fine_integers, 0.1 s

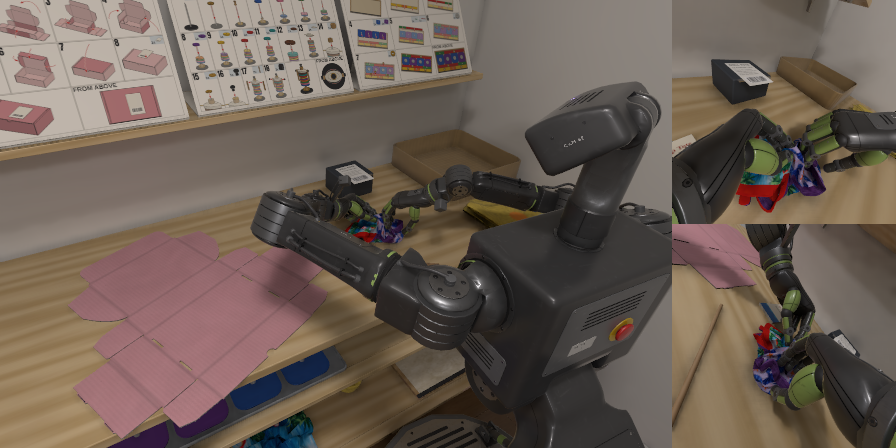R 522 -19 787, 13 13 -98, 71 68 18, 32, tips 15 23 124, 21 70 125, 4 70 125, -13 71 122, -27 73 110. L 569 34 803, -31 -76 -57, -93 38 0, 0, tips 16 -41 123, 24 -52 126, 6 -49 123, -9 -37 59, -21 -38 54. Base. Camera -291 546 1466, 75 -34 -57, -40 -91 2
52215,-1901,78748,12035,28164,2618,3190,1479,2317,12429,2124,6993,12544,396,7021,12550,-1255,7054,12187,-2734,7309,10950,56893,3374,80304,12564,-18772,6614,0,1565,-4148,12339,2419,-5163,12554,555,-4864,12308,-941,-3747,5853,-2050,-3820,5435,0,0,0

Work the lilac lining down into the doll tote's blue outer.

52286,-1878,77934,12046,28158,2642,3210,1480,2300,12468,2122,7013,12548,400,6997,12575,-1257,7047,12190,-2725,7293,10949,56891,3363,80315,12564,-18772,6618,35,2120,-8078,9903,1749,-2946,11356,438,-3212,11253,-979,-3775,5842,-1960,-3821,5409,4,0,0
